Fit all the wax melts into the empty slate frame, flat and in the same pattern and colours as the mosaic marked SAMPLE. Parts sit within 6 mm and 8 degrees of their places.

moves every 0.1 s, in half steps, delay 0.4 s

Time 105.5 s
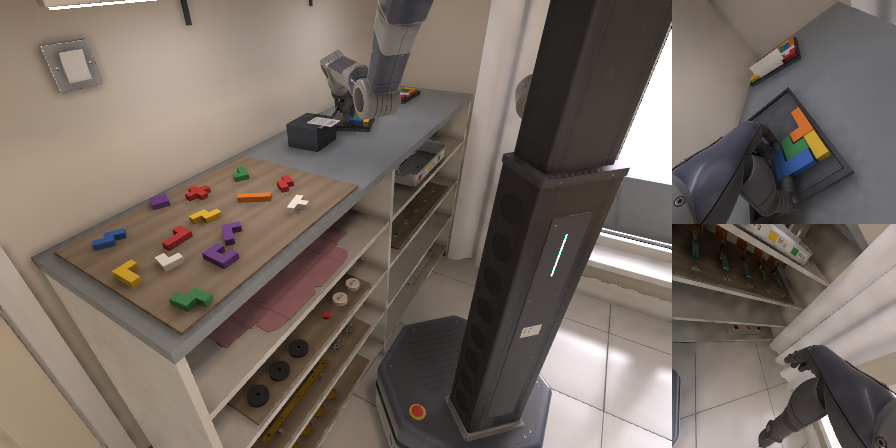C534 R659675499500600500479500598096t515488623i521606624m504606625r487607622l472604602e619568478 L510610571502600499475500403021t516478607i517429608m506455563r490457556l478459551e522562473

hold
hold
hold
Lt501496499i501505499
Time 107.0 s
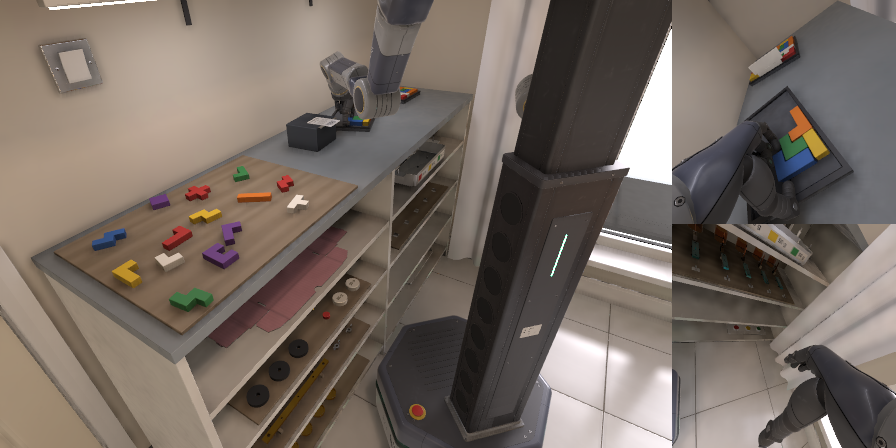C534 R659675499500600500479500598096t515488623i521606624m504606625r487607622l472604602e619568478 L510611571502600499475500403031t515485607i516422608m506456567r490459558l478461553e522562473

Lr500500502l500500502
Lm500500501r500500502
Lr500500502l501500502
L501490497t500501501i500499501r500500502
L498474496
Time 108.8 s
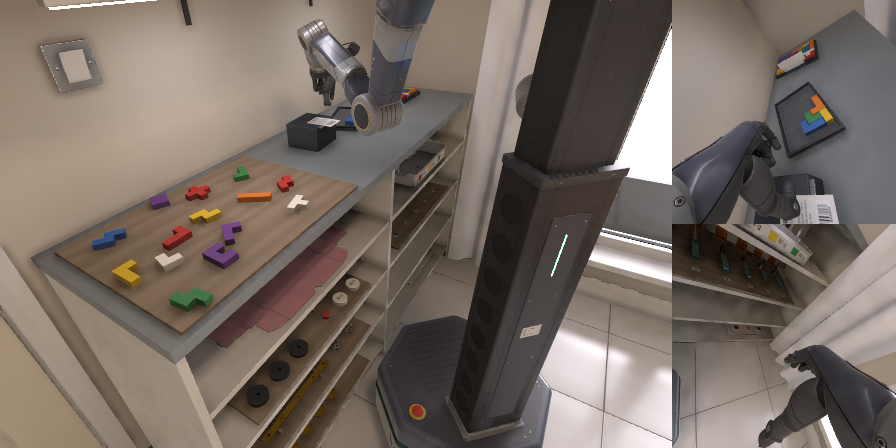C534 R659675499500600500479500598096t515488623i521606624m504606625r487607622l472604602e619568478 L492586545501600500488500401031t515485608i516421608m506457574r490460566l479461560e522568460

L441510406500476500500
L444520407500476500500
L446530411498476501500
L448538412498476501500
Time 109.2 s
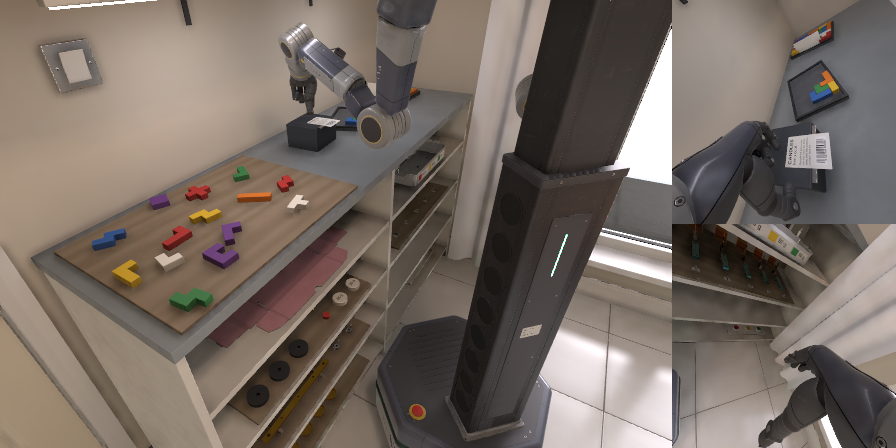C534 R659675499500600500479500598096t515488623i521606624m504606625r487607622l472604602e619568478 L479586524501600501503501400031t515485608i516421608m506457574r490460566l479461560e525571451

L448540412500476500500
L447534410500476500500
L448524407498476501500
L447514406498476501500
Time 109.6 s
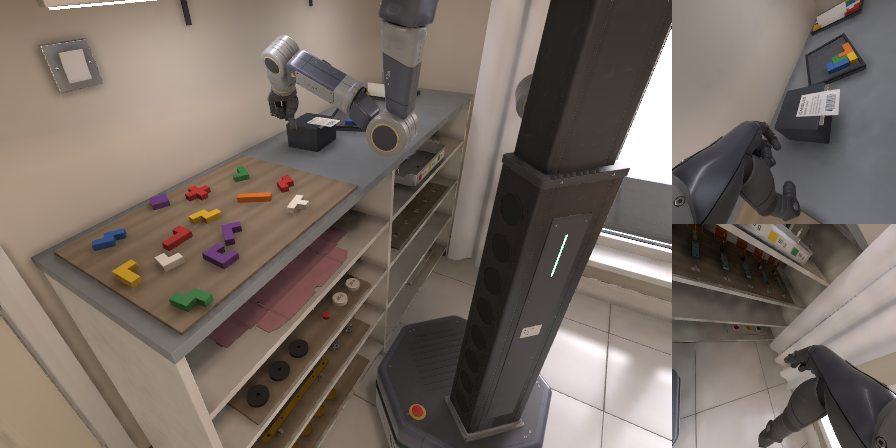C534 R659675499500600500479500598096t515488623i521606624m504606625r487607622l472604602e619568478 L466591504501600501522500402031t515485608i516421608m506457574r490460566l479461560e529572444

L446504404500476500500
L446500404500476500500
L446500404499478503500
L448502403498480501500
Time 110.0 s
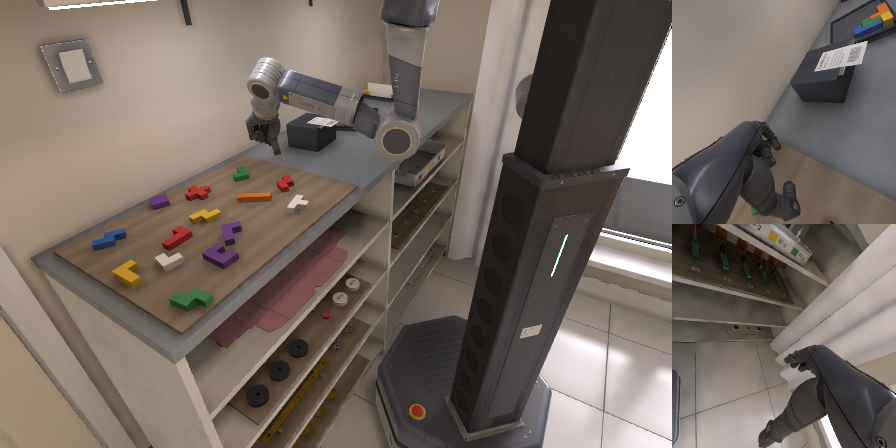C534 R659675499500600500479500598096t515488623i521606624m504606625r487607622l472604602e619568478 L454598483501600501540500408031t515485608i516421608m506457574r490460566l479461560e531572442

L448502403498480501500
L450504402498482501500
L451508404498484501500
L454514411500486500500
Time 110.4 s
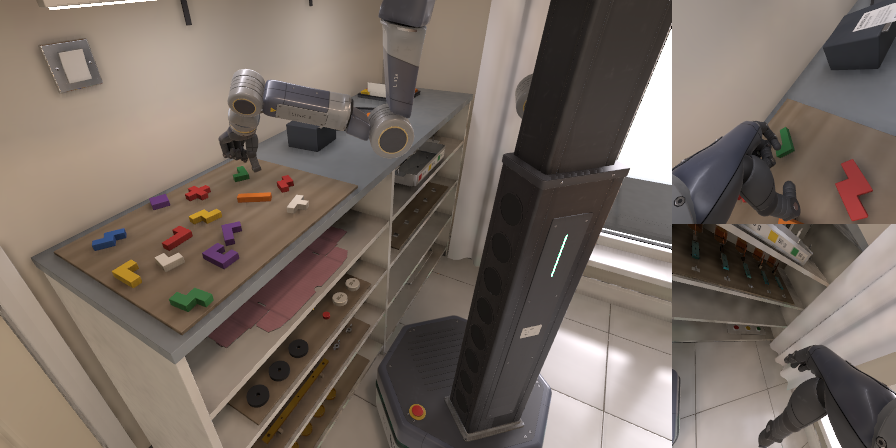C534 R659675499500600500479500598096t515488623i521606624m504606625r487607622l472604602e619568478 L442599462500600501555501417031t515485608i516421608m506457574r490460566l479461560e526572444

L462518423501490502500
L471516441499492503500
L481512460
L491508478498498501500
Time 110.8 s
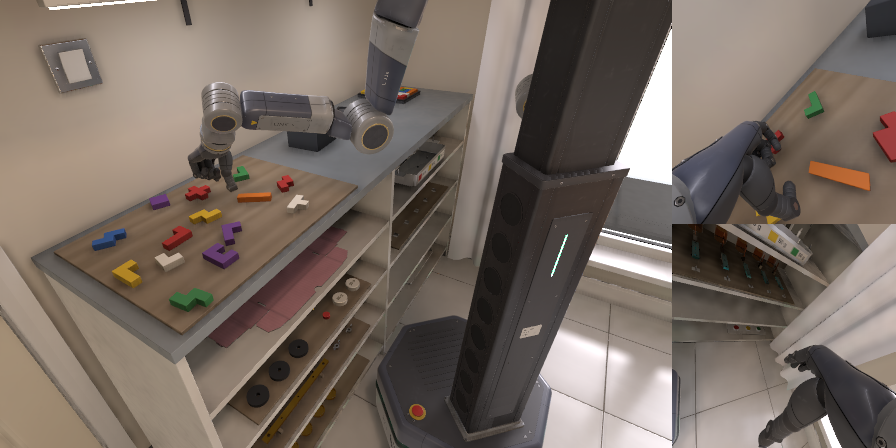C534 R659675499500600500479500598096t515488623i521606624m504606625r487607622l472604602e619568478 L431601440500600500567500425031t515485608i516421608m506457574r490460566l479461560e513569445

hold
hold
hold
hold
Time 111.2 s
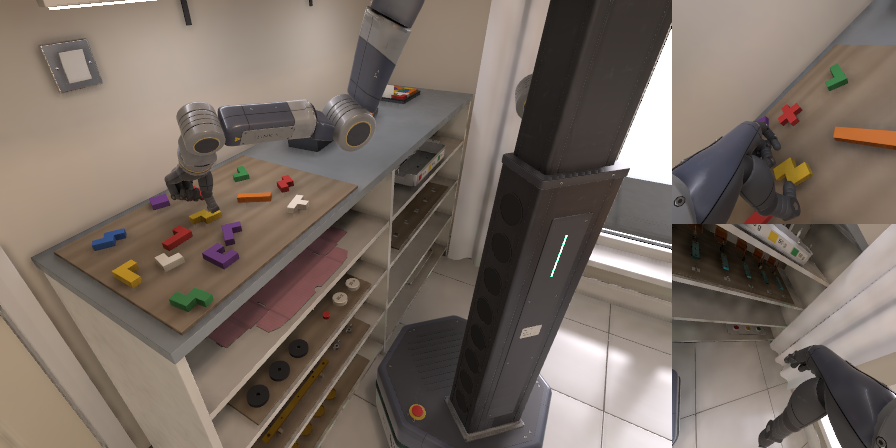C534 R659675499500600500479500598096t515488623i521606624m504606625r487607622l472604602e619568478 L424605427500600501571501429031t515485608i516421608m506457574r490460566l479461560e504566443

hold
L504498498
L504498500
hold
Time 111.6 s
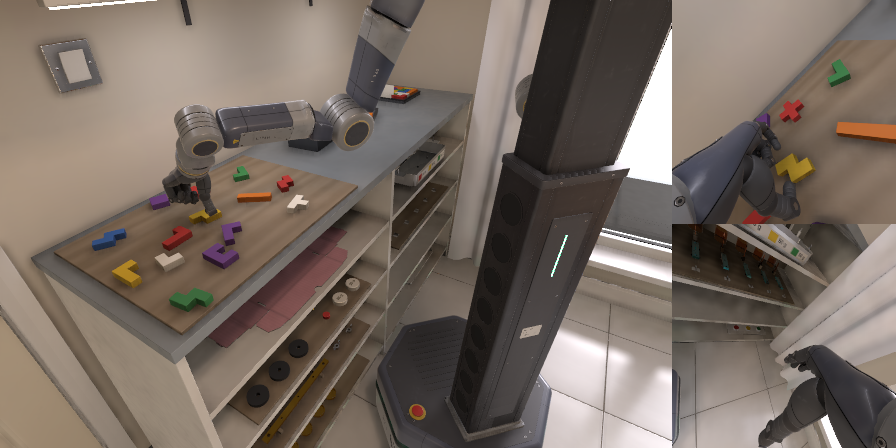C534 R659675499500600500479500598096t515488623i521606624m504606625r487607622l472604602e619568478 L423605426500600500571500430031t515485608i516421608m506457574r490460566l479461560e504566443

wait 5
L502510499
L502522499
L502524499
L502520499
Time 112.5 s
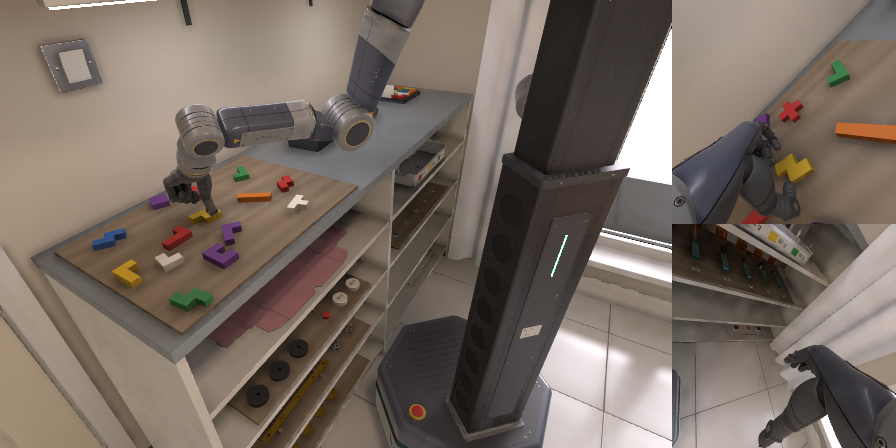C534 R659675499500600500479500598096t515488623i521606624m504606625r487607622l472604602e619568478 L423605426500600500571500430031t515485608i516421608m506457574r490460566l479461560e504566443

L502514499
L501508497
hold
hold
